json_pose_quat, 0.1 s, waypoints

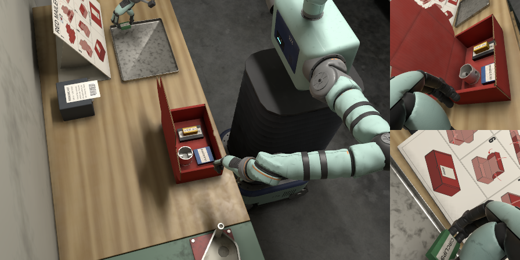R 604 -386 64, 0 -1 -100, 99 16 0, 34, tips 13 12 104, 18 60 105, 3 59 106. L 429 382 153, 0 0 -100, -61 79 0, 48, tips 13 -9 105, 18 -70 105, 3 -70 105. Base. Camera 731 837 1216, -19 -50 -85, -96 27 6
{"right": {"position": [0.604, -0.386, 0.064], "rotation": [0.003, 0.648, 0.762, -0.002], "gripper": 0.034, "thumb": [0.013, 0.012, 0.104], "index": [0.018, 0.060, 0.105], "middle": [0.003, 0.059, 0.106]}, "left": {"position": [0.429, 0.382, 0.153], "rotation": [0.000, 0.324, -0.946, -0.001], "gripper": 0.048, "thumb": [0.013, -0.009, 0.105], "index": [0.018, -0.070, 0.105], "middle": [0.003, -0.070, 0.105]}, "base": [0.000, 0.000, 0.000]}

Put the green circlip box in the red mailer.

{"right": {"position": [0.603, -0.382, 0.093], "rotation": [0.003, 0.644, 0.765, -0.002], "gripper": 0.020, "thumb": [0.014, 0.033, 0.101], "index": [0.017, 0.048, 0.102], "middle": [0.003, 0.050, 0.103]}, "left": {"position": [0.429, 0.383, 0.153], "thumb": [0.012, -0.010, 0.104], "middle": [0.004, -0.070, 0.105]}}
